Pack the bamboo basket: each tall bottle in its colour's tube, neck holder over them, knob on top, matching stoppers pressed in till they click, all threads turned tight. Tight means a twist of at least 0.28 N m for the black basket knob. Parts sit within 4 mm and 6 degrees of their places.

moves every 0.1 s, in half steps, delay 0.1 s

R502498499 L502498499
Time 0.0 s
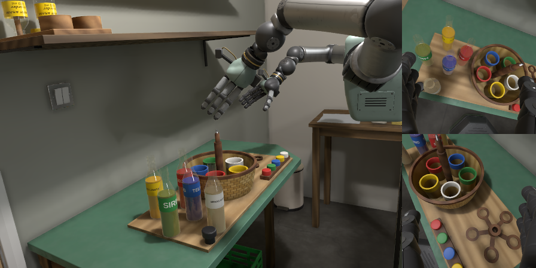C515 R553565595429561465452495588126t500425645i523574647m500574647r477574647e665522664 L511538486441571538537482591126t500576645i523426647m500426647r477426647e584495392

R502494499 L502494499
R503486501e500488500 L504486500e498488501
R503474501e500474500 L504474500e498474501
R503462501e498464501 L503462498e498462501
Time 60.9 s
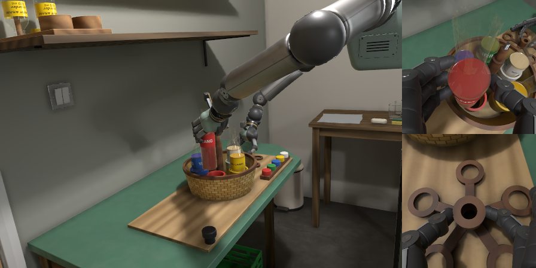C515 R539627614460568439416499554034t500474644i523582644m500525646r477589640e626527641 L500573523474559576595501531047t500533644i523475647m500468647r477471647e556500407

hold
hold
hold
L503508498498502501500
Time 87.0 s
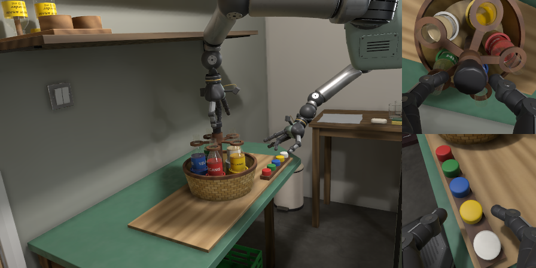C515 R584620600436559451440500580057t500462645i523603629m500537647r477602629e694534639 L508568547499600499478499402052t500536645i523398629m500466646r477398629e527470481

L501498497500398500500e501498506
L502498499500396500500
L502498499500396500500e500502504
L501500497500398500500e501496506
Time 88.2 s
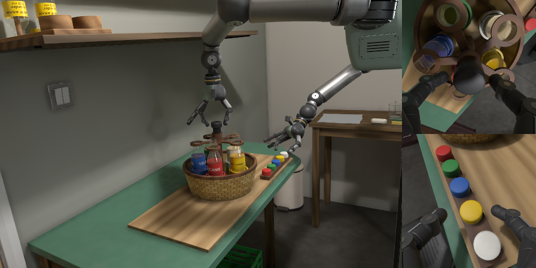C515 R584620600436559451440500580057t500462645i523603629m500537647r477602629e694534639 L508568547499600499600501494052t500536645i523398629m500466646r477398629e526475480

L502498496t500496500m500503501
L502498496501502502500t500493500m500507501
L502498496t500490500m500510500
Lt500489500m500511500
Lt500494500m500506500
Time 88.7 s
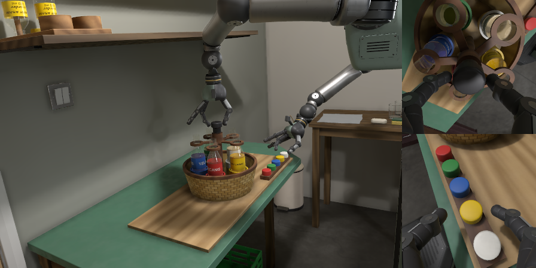C515 R584620600436559451440500580057t500462645i523603629m500537647r477602629e694534639 L508568547499600500600501493041t500530645i523398629m500471647r477398629e526475479

Lt500488496i500502502m500519494r500502502
Lt500477490i500506505m500537483r500506505
Lt500467484m500549471
Li500506505m500547473r500506505
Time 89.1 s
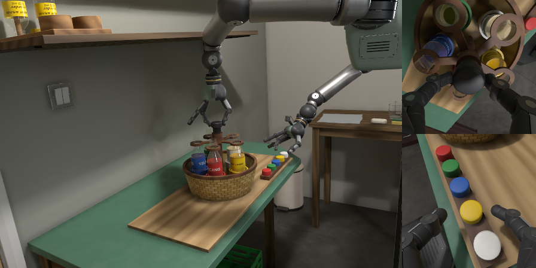C515 R584620600436559451440500580057t500462645i523603629m500537647r477602629e694534639 L508568547499600500600501492035t500527645i523401632m500474647r477401632e526475479

Lt500467484i500506505m500548472r500506505
Lt500467485i500506505r500507505
Li500506504r500507505
L501496497
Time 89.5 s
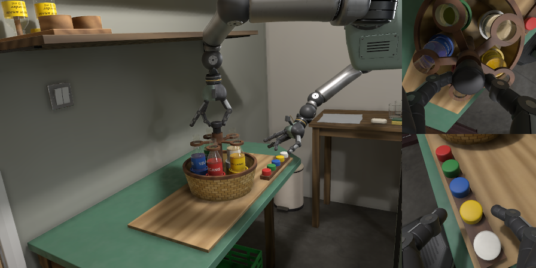C515 R584620600436559451440500580057t500462645i523603629m500537647r477602629e694534639 L508568547498600500600502492034t500526645i523408638m500474646r477409638e526475479

Li500503502r500505503
Li500505503r500503502
hold
Li500503502r500502501
Li500502501r500501500
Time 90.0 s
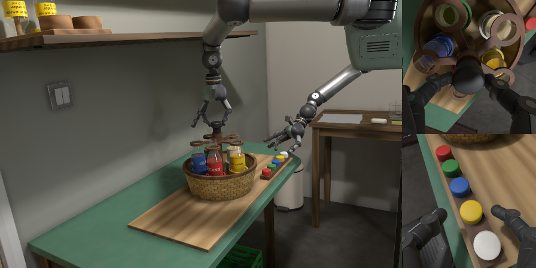C515 R584620600436559451440500580057t500462645i523603629m500537647r477602629e694534639 L508568547498600500600502492034t500526645i523415642m500474646r477413642e526475479

L501496497500512500500
L501496497500534500500r500502501e502484508
L501496497500562500500i500501500r500504502
L501496497499588498500
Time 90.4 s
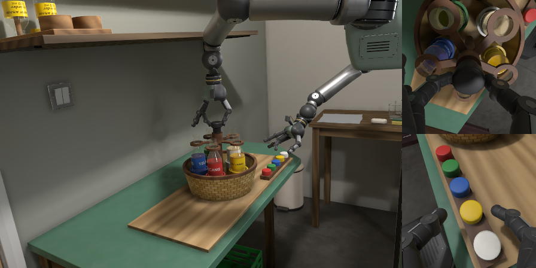C515 R584620600436559451440500580057t500462645i523603629m500537647r477602629e694534639 L508568547498600500597502475034t500526645i523416643m500474647r477416642e527473480

L501496497499606498500i500502501
L502496496500610500500i500504502r500503501e505472513
L502496496500608500500
L502496496500610500500
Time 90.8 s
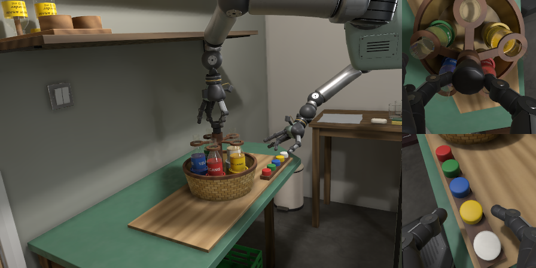C515 R584620600436559451440500580057t500462645i523603629m500537647r477602629e694534639 L508568546499600500552500415034t500526645i523419644m500474646r477420644e527469481

L502496496500608500500r500502501
L502496496500610500500e507474517
L502496496500610500500
L502496496498610501500
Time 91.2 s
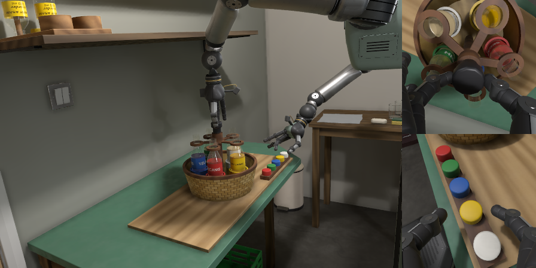C515 R584620600436559451440500580057t500462645i523603629m500537647r477602629e694534639 L508568546499600500474500404034t500526645i523421645m500474646r477422645e528463482

L502496496498610501500e504490511
L502496496498610501500e502498508
L502496496500610500500e501500506
L502496496500610500500e499504503
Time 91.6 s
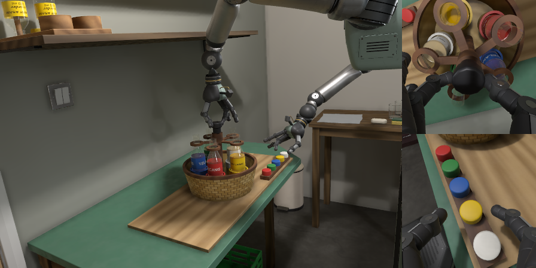C515 R584620600436559451440500580057t500462645i523603629m500537647r477602629e694534639 L508568546499600500411499454034t500526645i523421645m500474646r477422645e529460484

L502496496498608501500
L502496496498610501500e500502504
L502496496500608500500e498508501
L502496496500608500500e499504503
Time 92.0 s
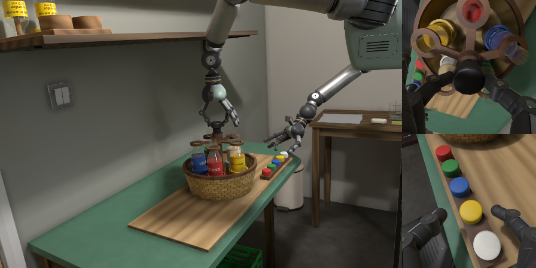C515 R584620600436559451440500580057t500462645i523603629m500537647r477602629e694534639 L507568546499600499406499533034t500526645i523421645m500474646r477422645e529460484

L502496496501608502500e501498506
L502496496501610502500e501498506
L502496496501608502500e499504503
L502496496500608500500e500502504
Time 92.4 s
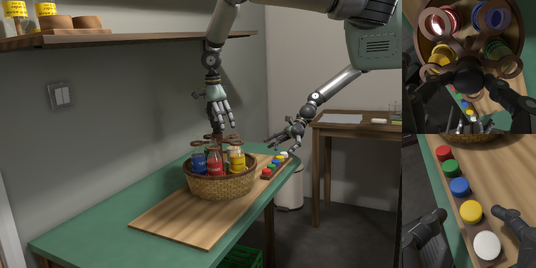C515 R584620600436559451440500580057t500462645i523603629m500537647r477602629e694534639 L507568546499600499459500591034t500526645i523421645m500474646r477422645e529460485

L502496496500610500500e499504503
L502496496501610502500e499504503
L502496496501608502500e500500500
L502496496500608500500e499504498
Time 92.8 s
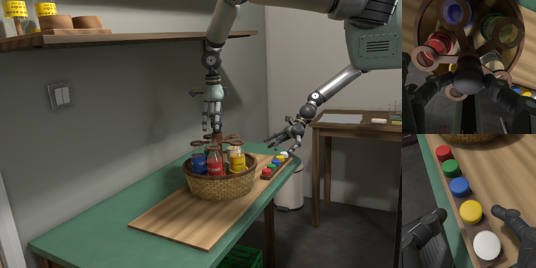C515 R584620600436559451440500580057t500462645i523603629m500537647r477602629e694534639 L508568547499600499539501592034t500526645i523421645m500474646r477422645e529461485

L502496496500608500500
L502496496502610499500
L502496496500600500500
L502496496500576500500
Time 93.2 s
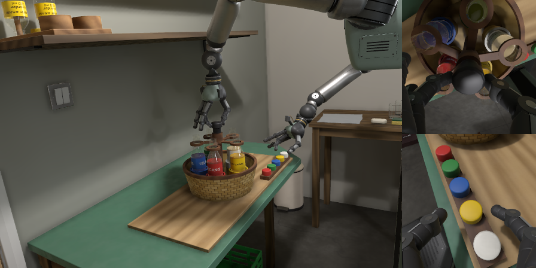C515 R584620600436559451440500580057t500462645i523603629m500537647r477602629e694534639 L508568547499600500593502536034t500526645i523421645m500474646r477422645e530459485

L501496497500548500500
L501496497502522499500
hold
hold
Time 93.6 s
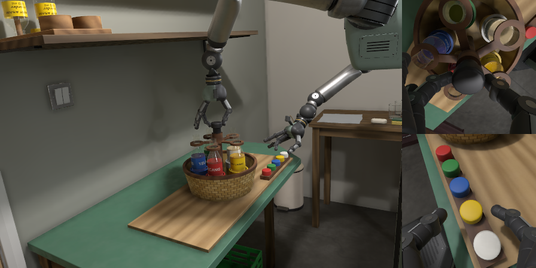C515 R584620600436559451440500580057t500462645i523603629m500537647r477602629e694534639 L508568547498600500600502506034t500526645i523421645m500474646r477422645e531456487

L501496497500498500500t500475490i500501500m500539482
Lt500491497m500515496
L501496497500498500500t500501500i500499500m500500501
Li500499500m500499500
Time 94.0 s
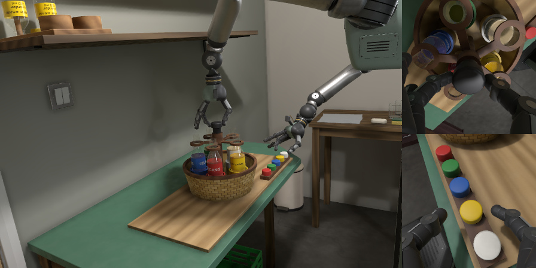C515 R584620600436559451440500580057t500462645i523603629m500537647r477602629e694534639 L508568547498600500600502507036t500528645i523422645m500474647r477422645e531456487

L502498496499498498500
L502498496499494498500t500500499m500500499
L501500497500478500500t500502500m500498500
L501500497501456502500t500507500i500492496m500494500r500492496
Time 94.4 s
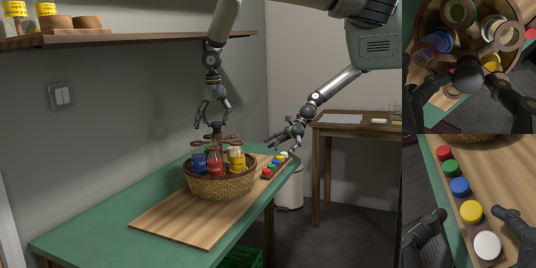C515 R584620600436559451440500580057t500462645i523603629m500537647r477602629e694534639 L508568547499600499599501511040t500529645i523421645m500471647r477422645e531456487

L501498495500426500500t500508500i500487492r500486492
L501498495502402499500t500505500i500484489r500486492
L500500496500394500500i500486490r500487491
L501500497500390500500i500489492r500489492
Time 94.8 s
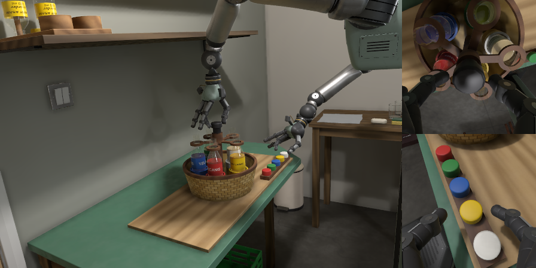C515 R584620600436559451440500580057t500462645i523603629m500537647r477602629e694534639 L508568546499600500576501565051t500535645i523407637m500466647r477409638e530460485

L501498497500390500500i500493495r500491493
L501498497501390502500r500494495
L502498496501392502500i500499499r500496497
L502498496500390500500
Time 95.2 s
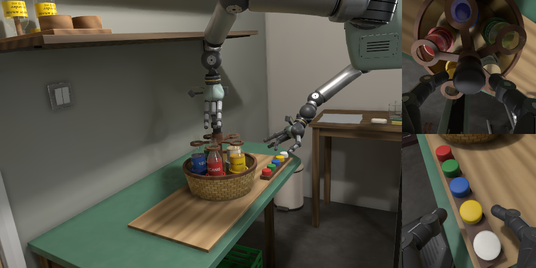C515 R584620600436559451440500580057t500462645i523603629m500537647r477602629e694534639 L507568546498600500505501600052t500536645i523399631m500466647r477399630e528466482

L501498497500390500500i500498498e497518499
L501500497500392500500e500502504
L502500496500392500500
L502498496500392500500e500502500
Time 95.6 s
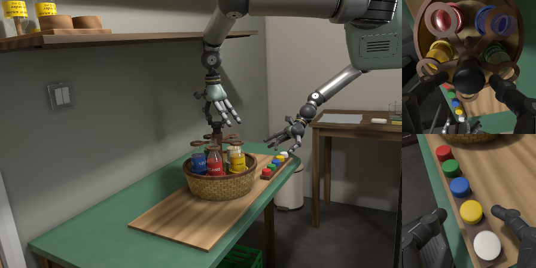C515 R584620600436559451440500580057t500462645i523603629m500537647r477602629e694534639 L508568546499600499431500572052t500536645i523399631m500466647r477397629e527470481

L501498495500390500500e500500500
L501498497501390502500e501492502
L502500496500390500500
L503498498500394500500e500502504
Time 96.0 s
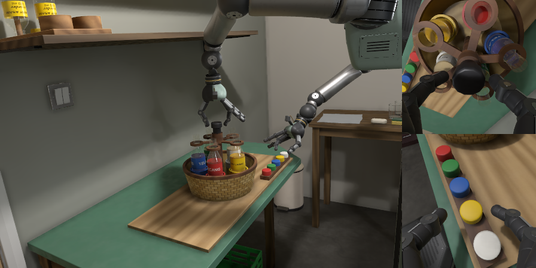C515 R584620600436559451440500580057t500462645i523603629m500537647r477602629e694534639 L508568546498600499400498498052t500536645i523399631m500466647r477397629e527470480

L502498496500392500500e500500500
L502498499500390500500e501496506
L502500499500390500500e500502504
L502498499501392502500e501496506
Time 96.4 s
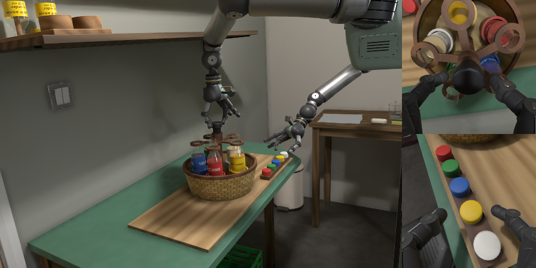C515 R584620600436559451440500580057t500462645i523603629m500537647r477602629e694534639 L508568546499600499433499426052t500536645i523399631m500466647r477397629e527470481

L502498496501392502500
L502498496502390499500e499506498
L501500497502392499500e500502504
L500498500500390500500e501496506
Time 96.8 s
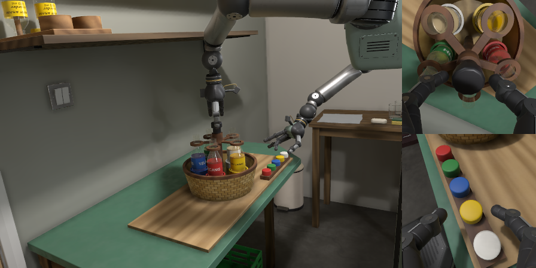C515 R584620600436559451440500580057t500462645i523603629m500537647r477602629e694534639 L508568546499600500508500400052t500536645i523399631m500466647r477397629e527471480

L502498499500392500500e500502504
L501498497500388500500
L501498497500392500500e499506498
L501500497501396502500e500500500
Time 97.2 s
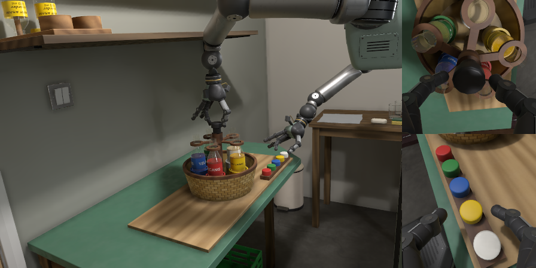C515 R584620600436559451440500580057t500462645i523603629m500537647r477602629e694534639 L508568547499600499579500438052t500536645i523399631m500466647r477397629e527471481

L501498497501414502500
L502498496502438499500
L501498497500466500500
L501498497500488500500
